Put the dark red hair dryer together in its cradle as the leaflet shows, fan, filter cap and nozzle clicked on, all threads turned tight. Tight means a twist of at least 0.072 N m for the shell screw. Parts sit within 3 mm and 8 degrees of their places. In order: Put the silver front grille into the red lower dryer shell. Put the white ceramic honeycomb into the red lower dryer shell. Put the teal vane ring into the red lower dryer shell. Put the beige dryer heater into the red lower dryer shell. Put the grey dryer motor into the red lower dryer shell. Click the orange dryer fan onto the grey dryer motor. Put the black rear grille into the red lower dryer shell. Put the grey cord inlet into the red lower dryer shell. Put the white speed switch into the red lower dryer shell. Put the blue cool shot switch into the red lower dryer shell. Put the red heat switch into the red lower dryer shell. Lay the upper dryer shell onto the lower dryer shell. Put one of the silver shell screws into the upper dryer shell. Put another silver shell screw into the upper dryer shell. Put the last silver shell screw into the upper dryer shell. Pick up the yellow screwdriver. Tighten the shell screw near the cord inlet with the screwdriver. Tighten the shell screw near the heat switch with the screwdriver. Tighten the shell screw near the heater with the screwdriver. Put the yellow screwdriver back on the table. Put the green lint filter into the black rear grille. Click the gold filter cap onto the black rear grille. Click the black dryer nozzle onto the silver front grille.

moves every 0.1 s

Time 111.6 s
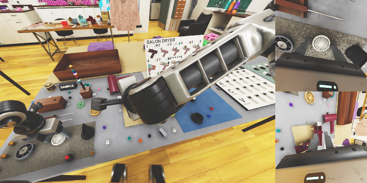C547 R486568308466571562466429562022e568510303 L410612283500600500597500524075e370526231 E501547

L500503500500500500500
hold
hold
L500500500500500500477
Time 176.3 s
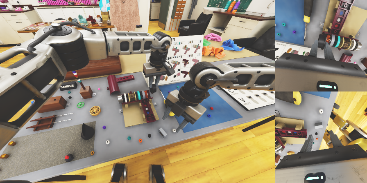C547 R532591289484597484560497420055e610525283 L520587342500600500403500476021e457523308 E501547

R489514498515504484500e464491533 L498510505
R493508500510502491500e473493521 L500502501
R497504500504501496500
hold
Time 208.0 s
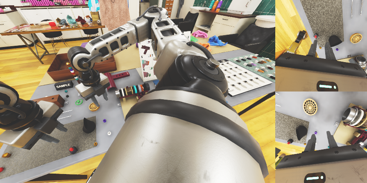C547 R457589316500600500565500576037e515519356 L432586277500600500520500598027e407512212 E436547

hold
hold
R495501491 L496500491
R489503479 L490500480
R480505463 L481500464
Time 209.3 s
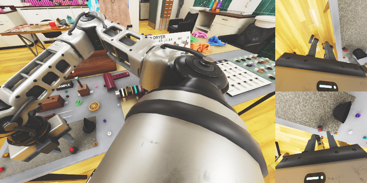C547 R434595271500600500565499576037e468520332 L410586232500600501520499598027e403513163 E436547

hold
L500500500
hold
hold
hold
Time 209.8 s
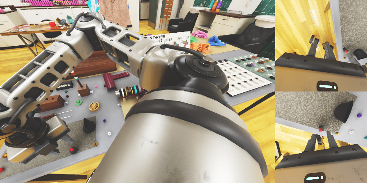C547 R433595271500600500565500576037e467520331 L410586232500600500520500598027e404513162 E436547

R500505500
R500512500
R500522500
R500528500
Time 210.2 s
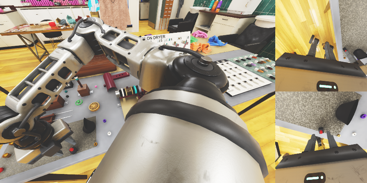C547 R434602271500600500565500576037e466523331 L410586232500600500520500598027e404513162 E436547

R501527500
R501520500
R500512499
R499507500
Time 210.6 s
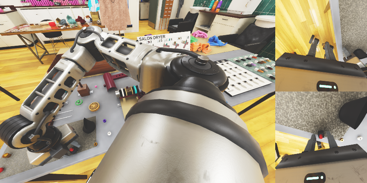C547 R434609270500600500565500576037e465528330 L410586232500600500520500598027e404513162 E436547

hold
hold
R501500500500500500463
hold
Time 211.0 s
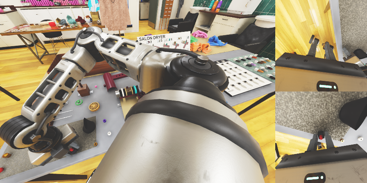C547 R434610271500600500565500576018e465528330 L410586232500600500520500598027e404513162 E436547

R500500500
hold
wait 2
R500489500e501489501
R502477502500501500500
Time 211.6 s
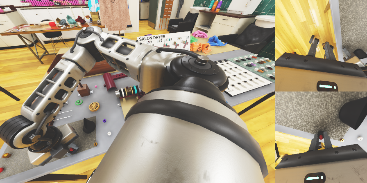C547 R434608271500600500565500576018e465527330 L410586232500600500520500598027e404513162 E436547

R509469513499503500500
R517467526499504500500
R524468537498506501500
R528470542498507501500
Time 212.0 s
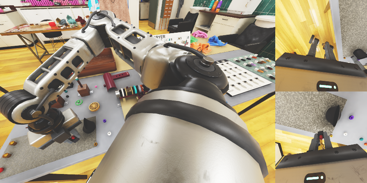C547 R440595280499600498569502572018e477519340 L410586232500600500520500598027e404513162 E436547

R530472544498507500500
R530472544498507500500
R530472544498507500500
R530472544498507500500
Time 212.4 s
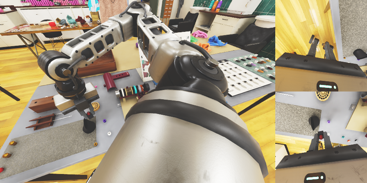C547 R452583299497600495577505564018e504516353 L410586232500600500520500598027e404513162 E436547

R531475543498507500500
R533480542498508500500
R538490538498508500500
R541500534498508500500
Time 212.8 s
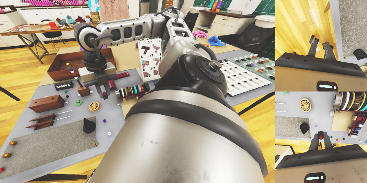C547 R467574317495600492583508555018e533521355 L410586232500600500520500598027e404513162 E436547

R545511529497509500500
R549519526497510499500
R551523524497510499500e565536466
R550524523497509500500e559535459
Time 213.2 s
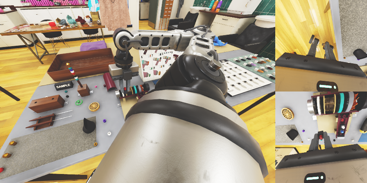C547 R487581328494599488590511542018e561534345 L410586232500600500520500598027e404513162 E436547

R547525521497509500500e550528456 Le501497501
R544525520498508499500e540518458
R530527513498505499500e525509471
R516528507499503499500e512503485
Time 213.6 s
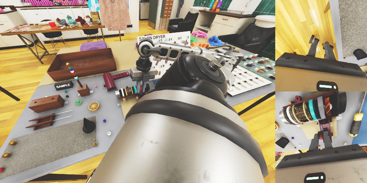C547 R504592336492598484594512532018e578543329 L410586232500600500520500598027e404512163 E436547

R506523503e505501494
R502515501
R500507500
hold
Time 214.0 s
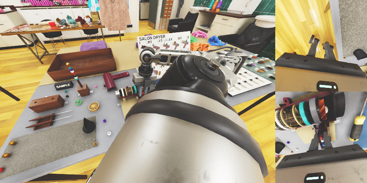C547 R506599337493599484594512531018e580543327 L410586232500600500520500598027e404512163 E436547

hold
R500500500
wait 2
R500501501
R500503501
R500504500
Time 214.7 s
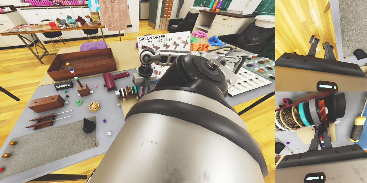C547 R506600337493599484594512531018e580543328 L410586232500600500520500598027e404512163 E436547

R500503501
R501502502501500500500
R501501502502500500500
R500500501504500499500
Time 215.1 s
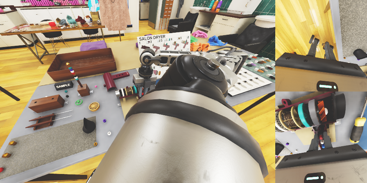C547 R506600337493599486594511531018e580543327 L410586232500600500520500598027e404512163 E436547

R500501501508500496500
R499501500511499495500
R499502500509499496500
R499501500506500497500
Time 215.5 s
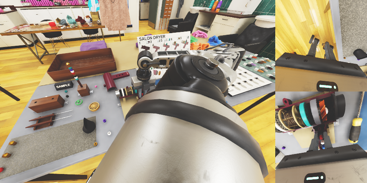C547 R506601337499600498595502532018e578541330 L410586232500600500520500598027e404512163 E436547

hold
hold
R500500501
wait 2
R500501501
R500503500
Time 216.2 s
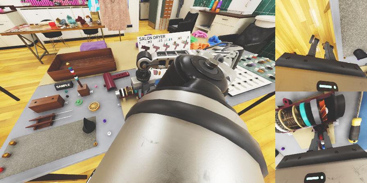C547 R506601337500600500595500532018e578540331 L410586232500600500520500598027e404512163 E436547

R500504500
R500503500
hold
R500501500500500500510
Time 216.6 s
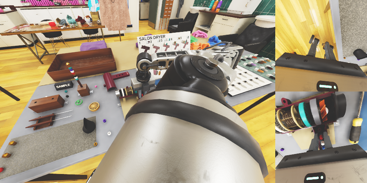C547 R506602337500600500595500532018e578540331 L410586232500600500520500598027e404512163 E436547

R500500500500500500509
R500500500
hold
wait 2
R500498500
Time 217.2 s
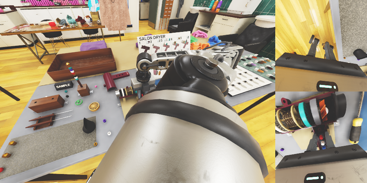C547 R506602337500600500595500532027e578540331 L410586232500600500520500598027e404512163 E436547

R500491500e499503499
R498482502500498500500e499504500
R492477509500492500500e492501508
R484477519500485500500e484496518
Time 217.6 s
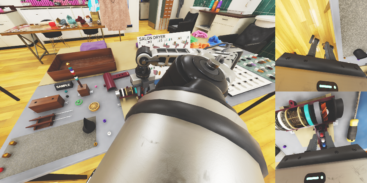C547 R504596339500600500593500537027e576541332 L410586232500600500520500598027e404512163 E436547

R475483529500476500500e476491526
R469488536500470500500e468487530
R467491540500468500500
R467492540500468500539
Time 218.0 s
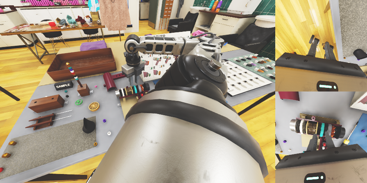C547 R492590353500600500571500570027e564535344 L410586232500600500520500598027e404512163 E436547

R467494539501467500500
R467497539501467500500
R467501540501467500500
R467505540500467501500
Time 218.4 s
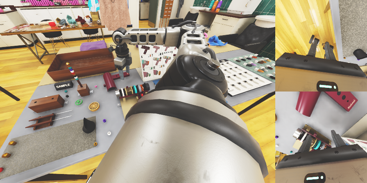C547 R478588370500600500530500595066e548529352 L410586232500600500520500598027e404512163 E436547

R467509539500467501500
R468511539501467500500e455488509
R468512539501468500500
R470510538501470501500
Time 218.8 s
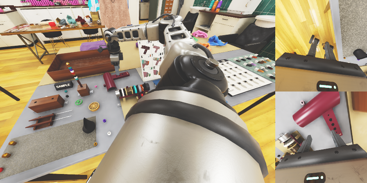C547 R464592386500600500483500599066e528524356 L410586232500600500520500598027e404512163 E436547

R477509529501477500500
R485506519501484500500
R493503509
hold
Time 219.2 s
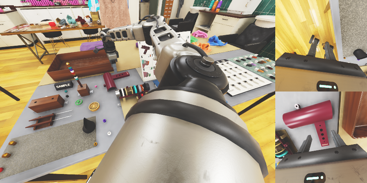C547 R456595395500600500459500591066e516525356 L410586232500600500520500598027e404512163 E436547

R501500500500500500500
hold
hold
R500507500
